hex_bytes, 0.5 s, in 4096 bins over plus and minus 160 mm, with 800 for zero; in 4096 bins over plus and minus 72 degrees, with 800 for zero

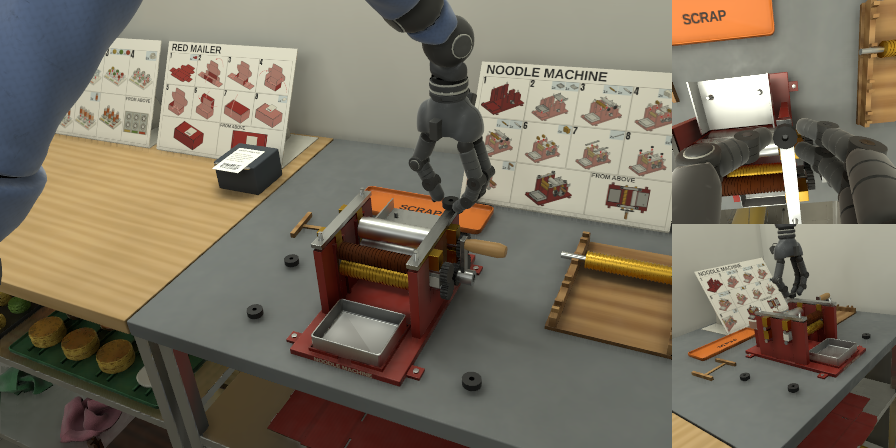R 133 571 992, 0 100 1, 79 1 -62, 27, tips 0 -25 176, 15 23 178, -15 24 178. Base. Camera 760, -6 52 85, 99 11 0

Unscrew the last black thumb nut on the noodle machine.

8108178068037FEDE3C7D8007FD7FC80080E800800800800800800800
